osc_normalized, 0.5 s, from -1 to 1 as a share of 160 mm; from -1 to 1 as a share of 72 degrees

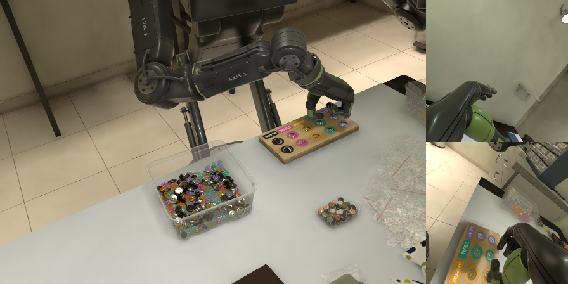R 399 83 45, 1 -1 -100, 4 100 -1, 9, tips 18 30 106, 18 64 107, 7 44 74, -10 40 66, -21 39 60. L 544 133 389, 38 -92 -11, -91 -35 -22, 96, tips 15 12 123, 21 -106 124, 4 -106 125, -13 -107 122, -28 -104 102. Camera 1066 -311 602, -77 15 -62, 26 96 -9

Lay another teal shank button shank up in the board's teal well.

[0.061, -0.201, 0.278, 0.052, -0.022, -0.100, 0.45, -0.006, -0.068, 0.006, -0.005, 0.068, 0.000, 0.000, 0.000, 0.000, 0.000, 0.000, 0.000, 0.000, 0.000, 0.000, 0.001, 0.002, -0.001, 0.000, 0.000, 0.000, -1.00, 0.000, 0.000, 0.000, 0.000, 0.000, 0.000, 0.000, 0.000, 0.000, 0.000, 0.000, 0.000, 0.000, 0.000, 0.000]
